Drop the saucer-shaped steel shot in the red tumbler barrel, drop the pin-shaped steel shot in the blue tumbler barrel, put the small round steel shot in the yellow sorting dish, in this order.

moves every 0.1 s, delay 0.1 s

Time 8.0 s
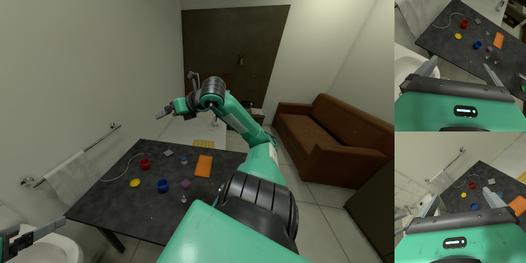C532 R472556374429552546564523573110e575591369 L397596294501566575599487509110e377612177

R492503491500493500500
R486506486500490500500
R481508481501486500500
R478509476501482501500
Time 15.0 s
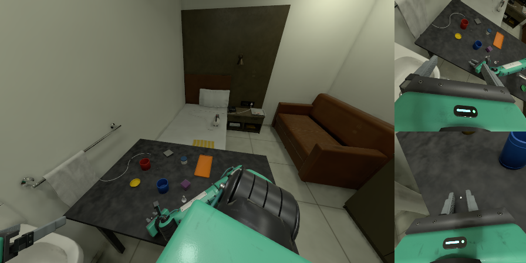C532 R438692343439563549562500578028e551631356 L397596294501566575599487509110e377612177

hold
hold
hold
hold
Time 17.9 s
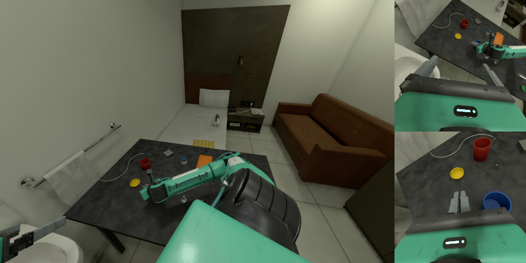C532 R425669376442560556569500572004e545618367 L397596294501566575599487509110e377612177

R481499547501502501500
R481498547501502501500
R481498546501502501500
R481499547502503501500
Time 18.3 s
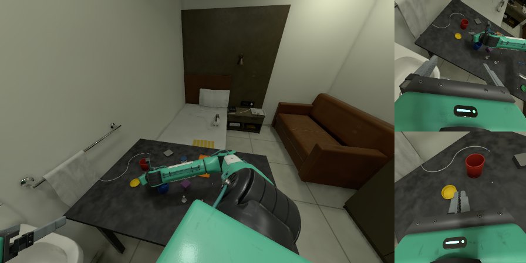C532 R416669400444558558572500569004e536616370 L397596294501566575599487509110e377612177

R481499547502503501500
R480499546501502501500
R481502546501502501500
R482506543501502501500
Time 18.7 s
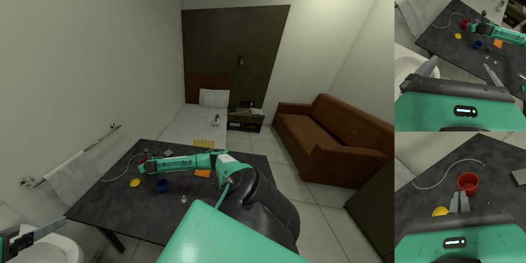C532 R407669421445557562575500567004e525616370 L397596294501566575599487509110e378612177

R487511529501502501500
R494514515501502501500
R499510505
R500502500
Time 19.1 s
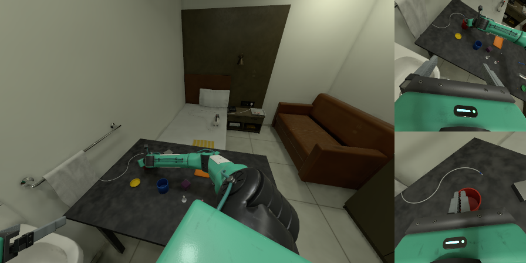C532 R403674433446555564576500564004e517618368 L397596294501566575599487509110e378612177

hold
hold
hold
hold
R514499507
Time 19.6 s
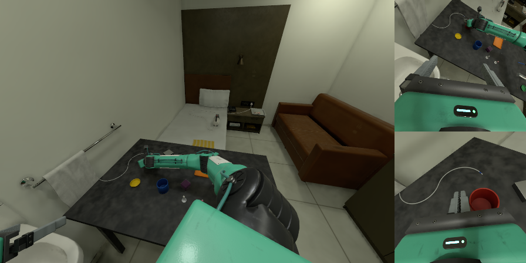C532 R403675433446555564576500564004e517618368 L397596294501566575599487509110e378612177

R528498514
R531498515
R525499512
R514499507
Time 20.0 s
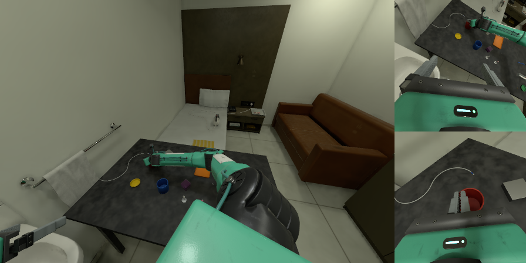C532 R413674438446555564576500564004e526615371 L397596294501566575599487509110e377612177

hold
hold
hold
hold
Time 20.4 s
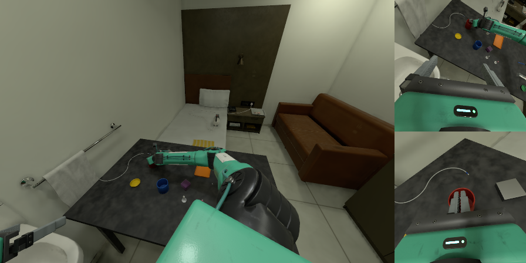C532 R415675440446555564576500564004e527615371 L397596294501566575599487509110e378612177

hold
hold
R501498498
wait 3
R500498499500500500524
hold
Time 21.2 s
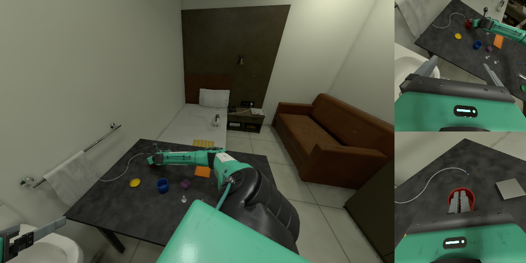C532 R415674440446555564576500564004e527615371 L397596294501566575599487509110e378612177

hold
hold
hold
hold
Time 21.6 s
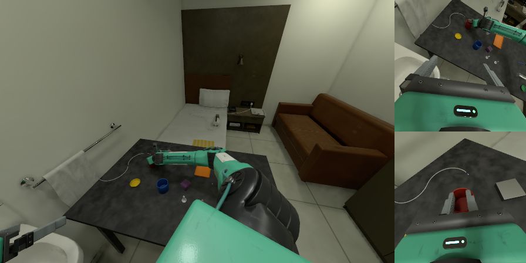C532 R415674440446555564577500564028e527614371 L397596294501566575599487509110e378612177

R501499499500500500534
hold
hold
hold
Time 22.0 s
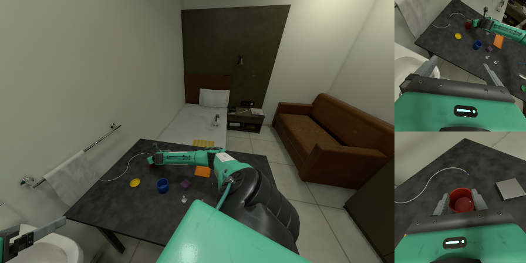C532 R415675440446555564576500564062e527614371 L397596294501566575599487509110e378612177

hold
hold
R510489495500500500466
R520480490500499500500
R534482486500499499500
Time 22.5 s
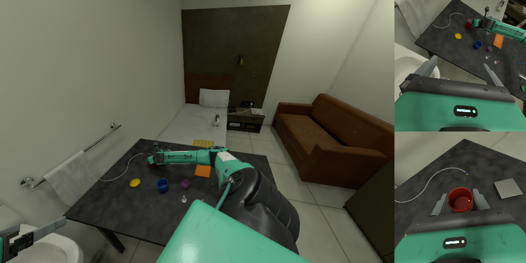C532 R418672439446556564577500564052e529613372 L397597294502566575599487509110e378612177

R544491482499499499500
R548496480
R548498480499499499500
R548499480
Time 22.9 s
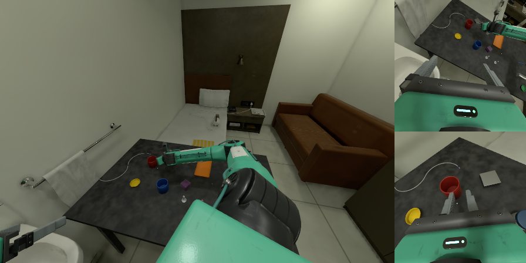C532 R439668430446557562575500566028e552603374 L397596294501566575599487509110e377612177

R548499480499499499500
R549500480
R549500480499499499500
R548500480
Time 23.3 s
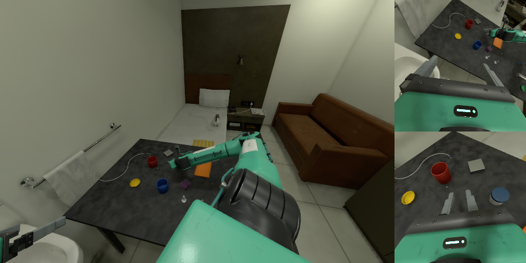C532 R457668423446558561575500566028e565593373 L397596294501566575599487509110e377612177

R549500480499499499500
R549500480499499499500
R549500480499499499500
R549500480499499499500
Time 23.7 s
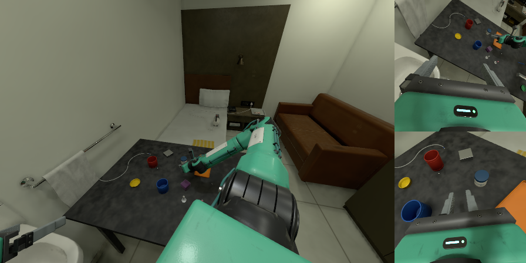C532 R480668414446559559574500568028e575570373 L397596294501566575599487509110e377612177

R549500480499499499500
R549499480499499499500
R549499480499500499500
R549500480499500499500
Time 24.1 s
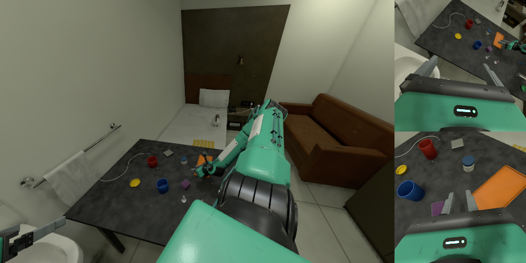C532 R498668406445560558572500569028e574556374 L397596294501566575599487509110e377612177

R549502481499499499500
R546509482
R542518483499500499500
R532530487499500499500
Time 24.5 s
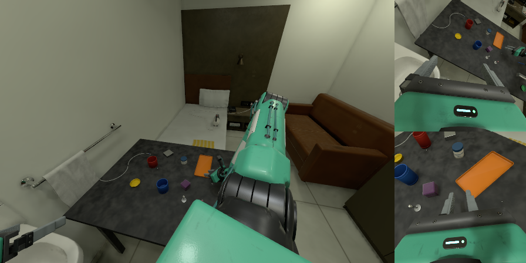C532 R519671398445562556572500570028e573548374 L397596294501566575599487509110e377612177

R521539491500499499500
R510535494
R504525497
R501513499
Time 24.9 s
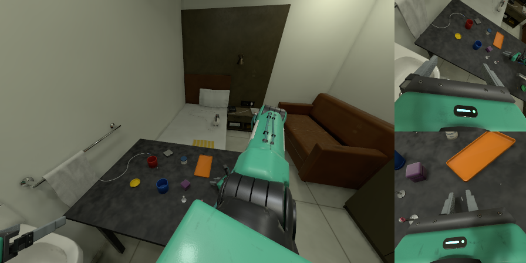C532 R526686395445562555571500571028e575561373 L397596294501566575599487509110e377612177

R500503499499500500500
hold
hold
hold
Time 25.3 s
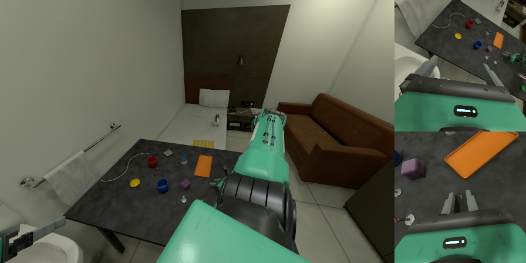C532 R526689395445563555571501571028e576564373 L397596294501566575599487509110e377612177

hold
R500499499
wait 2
R500500499
R499501500
R498502501
R498502501
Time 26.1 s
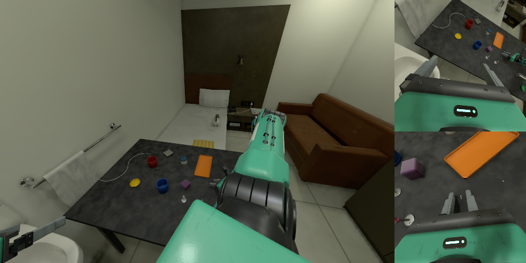C532 R526689395445563555571501571028e576565373 L397596294501566575599487509110e377612177

R498502501
R499503500
R499503500
R500499499
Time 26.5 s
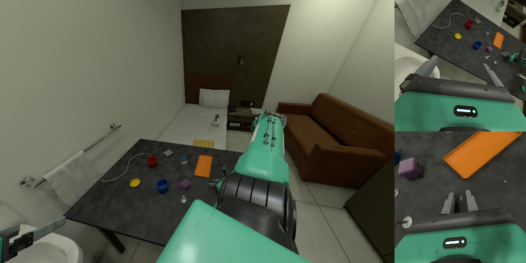C532 R525690396445563555571500571028e577566373 L397596294501566575599487509110e377612177

hold
hold
hold
hold
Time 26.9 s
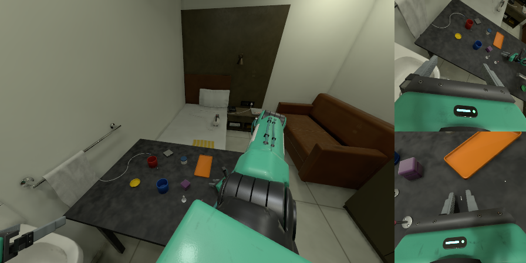C532 R525690396445563555571500571028e577566373 L397596294501566575599487509110e377612177

hold
R501499499500500500472
hold
hold
hold
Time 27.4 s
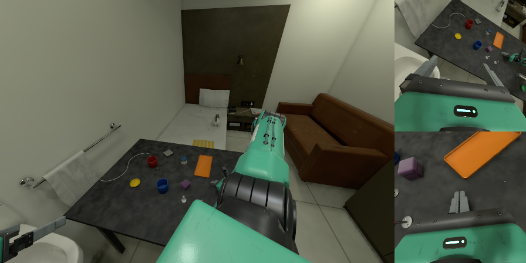C532 R525691396445563555571501571002e577566373 L397596294501566575599487509110e377612177

hold
hold
R500482499
R498465499501501500500
R490455498
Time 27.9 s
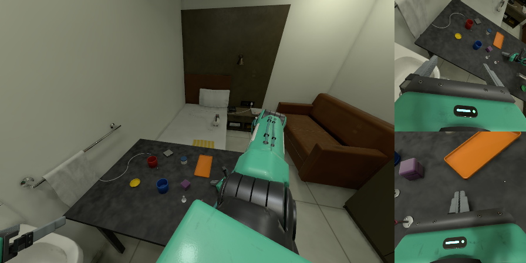C532 R525686396445563555571500570002e575559373 L397596294501566575599487509110e377612177

R480454496500501500500
R466463495500502500500
R454476494501502501500
R448488493
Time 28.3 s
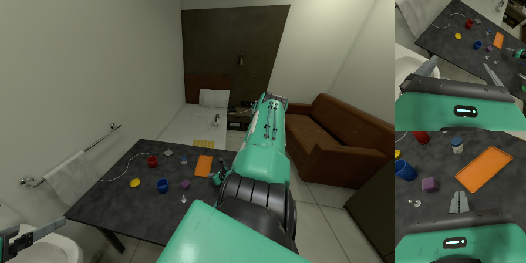C532 R514669395447563557573500568002e573548374 L397596294501566575599487509110e377612177

R445495493500501501500
R444498492500502501500
R445498492
R445498492501501500500
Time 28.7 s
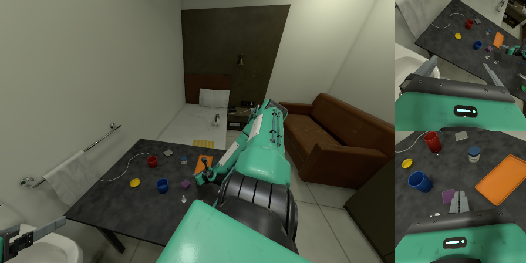C532 R490667392448562559575500566002e575564374 L397596294501566575599487509110e377612177

R445497492501501501500
R445498492501502501500
R446499493
R446501493501501500500
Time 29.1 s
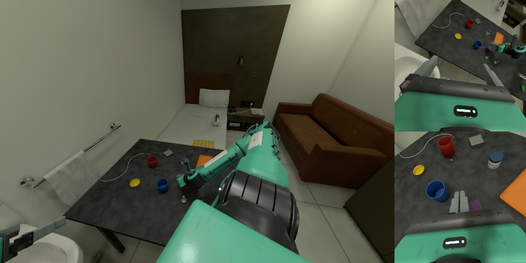C532 R469667390449562560577500564002e574584372 L397596294501566575599487509110e377612177

R450504493501501501500
R463510494500501501500
R480514496500501500500
R493509498
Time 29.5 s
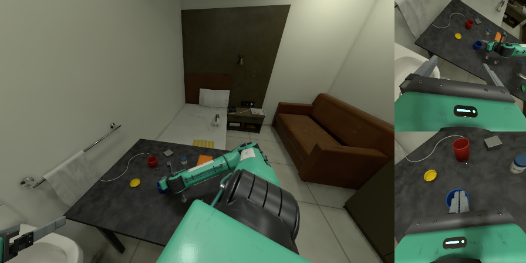C532 R447671387451562561578500563002e561609368 L397597294501566575599487509110e378612177

hold
R501499498
hold
hold
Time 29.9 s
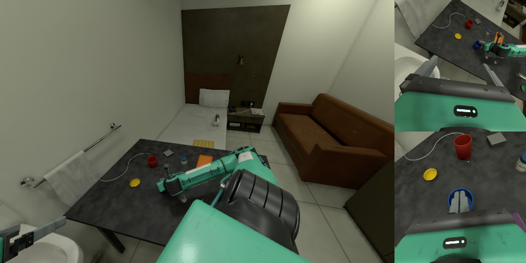C532 R446673387451562562578500562002e560610368 L397596294501566575599487509110e377612177

hold
R500499499500500501526
hold
hold
R501498499
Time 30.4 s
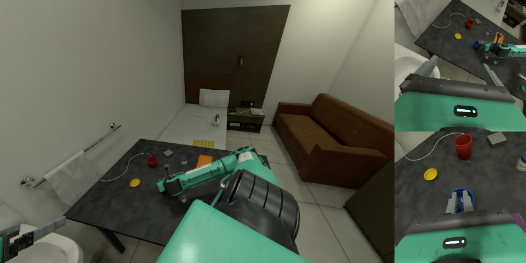C532 R446673387450561561578501562025e560610367 L397596294501566575599487509110e377612177

hold
hold
hold
R510490503501503500500
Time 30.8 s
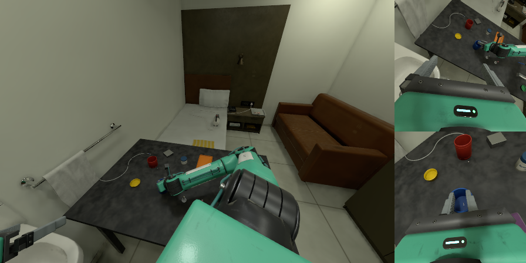C532 R446673387450561561578501562028e561610367 L397596294501566575599487509110e377612177

R522482507501507500500
R535485512500509499500
R545492515500510499500
R550496517500511500500
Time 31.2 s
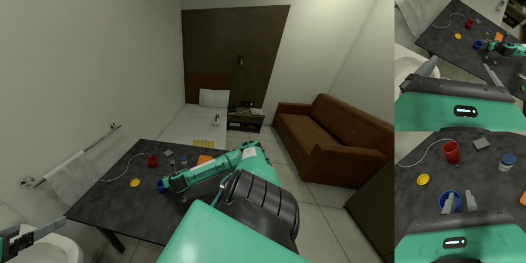C532 R460668392459561567585500552028e568599370 L397596294501566575599487509110e377612177

R551499517500511500500
R550499517500511500500
R550499517500511500500
R551500518500512499500
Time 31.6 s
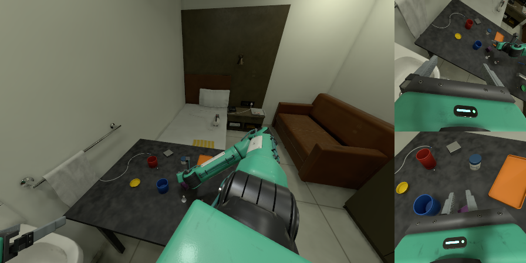C532 R479667399468561573592501540028e574586371 L397596294501566575599487509110e377612177

R551500517500512499500
R551500517500511499500
R551499517500511499500
R551500517500512500500
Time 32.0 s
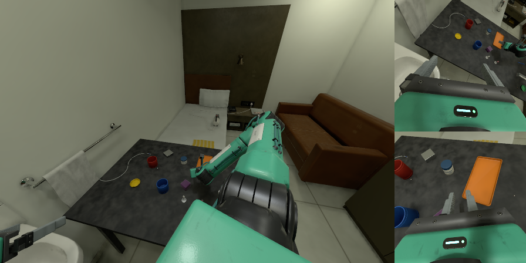C532 R502667407481561577597500524028e575569373 L397596294501566575599487509110e377612177

R551500517500512500500
R551500517500511499500
R551501517500511499500
R549507516500511499500
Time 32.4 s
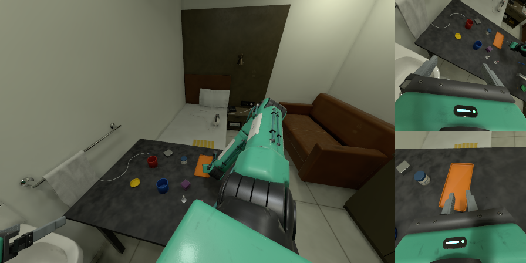C532 R524668415494561579600500507028e573555374 L397596294501566575599487509110e377612177

R545516515500511499500
R535530510500511500500
R523539506500511500500
R511536502500509500500
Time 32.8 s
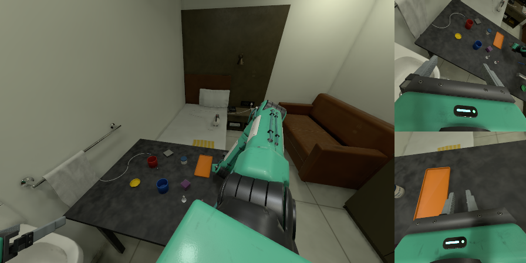C532 R541678421507561579600500491028e574557374 L397596294501566575599487509110e377612177

R503525500501506500500
R501512498
R500503498500501499500
hold
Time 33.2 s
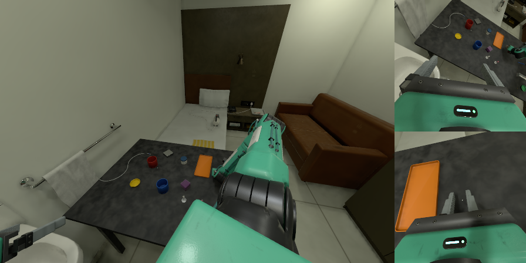C532 R543688421513561578599500483028e577571372 L397596294501566575599487509110e377612177

hold
hold
R501499498
R501500496
R501501495
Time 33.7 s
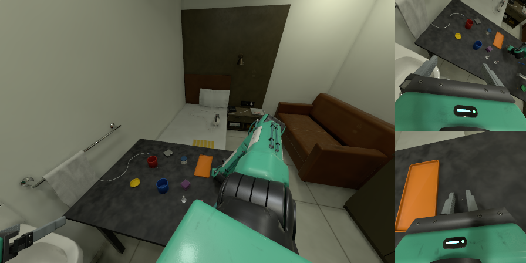C532 R543688421514561578599500483028e577571372 L397596294501566575599487509110e377612177

R501501496
R501502498
R501503500
R500503500
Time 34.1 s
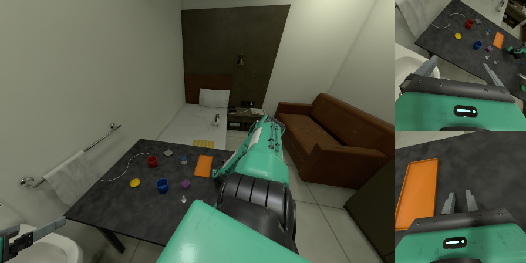C532 R543689421514561578599499483028e577573372 L397596294501566575599487509110e377612177

R500503500
R500504500
R500499499
hold
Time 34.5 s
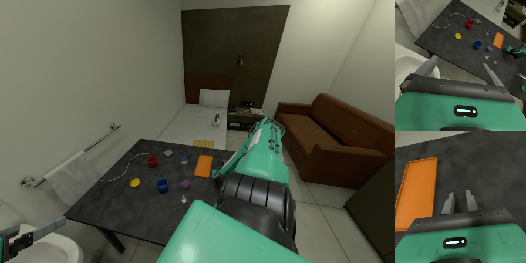C532 R543690421514560578599499483028e577575372 L397596294501566575599487509110e377612177

hold
hold
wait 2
R501499499500500500478
hold
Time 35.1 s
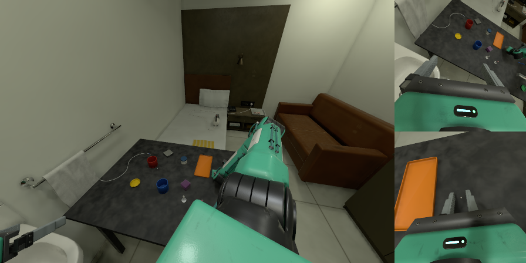C532 R543690421514561578599499483027e577574372 L397596294501566575599487509110e377612177

hold
hold
hold
R500499499500500501500
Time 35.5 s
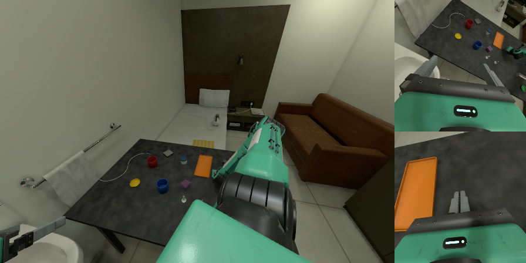C532 R543690421514561578599499483003e577574372 L397596294501566575599487509110e377612177

hold
hold
R500482499501498500500
R498465499501495500500
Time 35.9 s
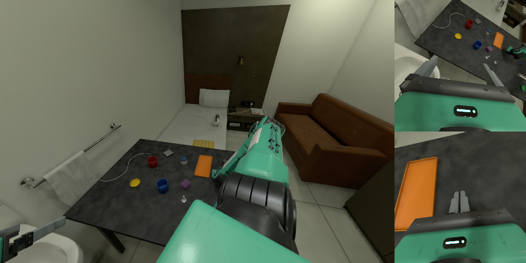C532 R543690421513561578599500484003e577574372 L397596294501566575599487509110e377612177

R490454498500493500500
R479453495500492500500
R464463493501492500500
R453477492501492500500
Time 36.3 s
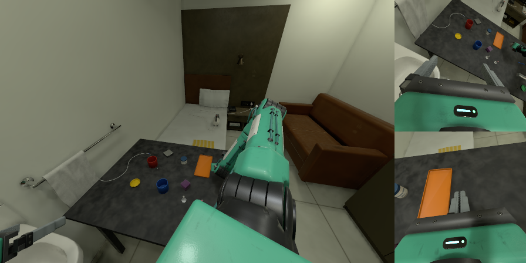C532 R536671420504560580600500494003e573555374 L397596294501566575599487509110e377612177

R447489492501492500500
R444496491500491501500
R444498490501491501500
R444497489501492501500
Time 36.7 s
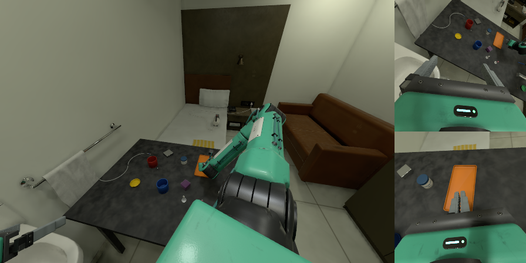C532 R510667416493560580600500508003e575565374 L397596294501566575599487509110e377612177

R444498489501492501500
R443498490501491500500
R443498490501491500500
R444498490501491501500
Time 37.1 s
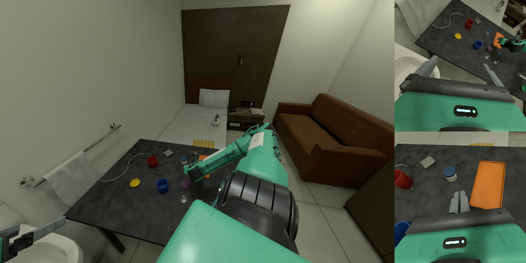C532 R485667412484560579598500520003e573587371 L397596294501566575599487509110e377612177

R444497490501491501500
R444498489501492501500
R444498489501492501500
R444498489501491501500
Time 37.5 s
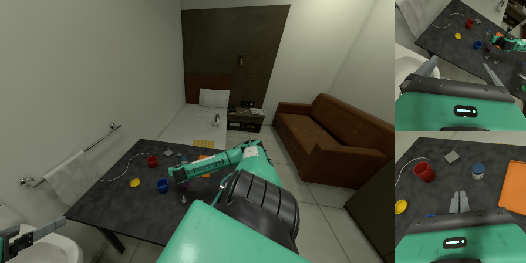C532 R463667408475559577595500530003e566602369 L397596294501566575599487509110e377612177

R444498489501491501500
R445498489501492501500
R445498489500492501500
R445498489500491500500
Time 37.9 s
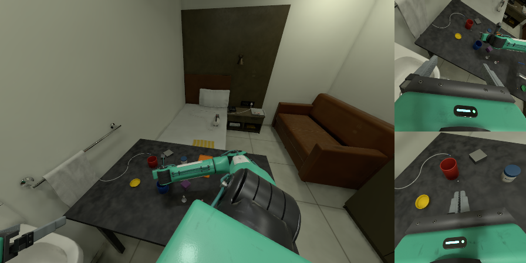C532 R439667404466558574591500542003e551616367 L397596294501566575599487509110e377612177

R445498489501491500500
R444499489501492501500
R445503489500492501500
R448510490500492501500
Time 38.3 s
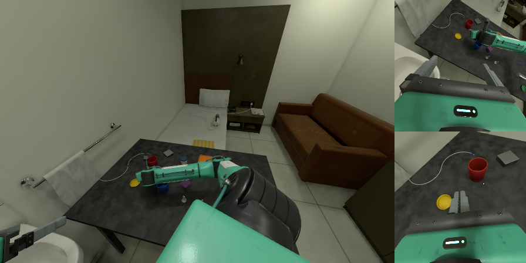C532 R414667400457558569585500553003e533624365 L397596294501566575599487509110e377612177

R458524491501492500500
R470536493501492500500
R485536495500493501500
R497529498500495501500
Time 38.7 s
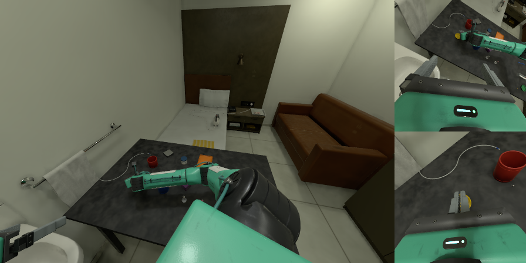C532 R397679398449558564578499562003e518629360 L397596294501566575599487509110e378612177

R502516499
hold
hold
hold
hold
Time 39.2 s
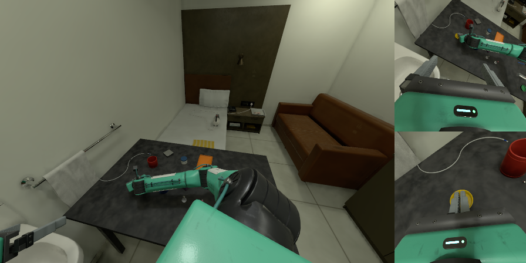C532 R397685397447557562576500565003e516631358 L397596294501566575599487509110e378612177

R502499500
hold
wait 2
R500500499
R500502500
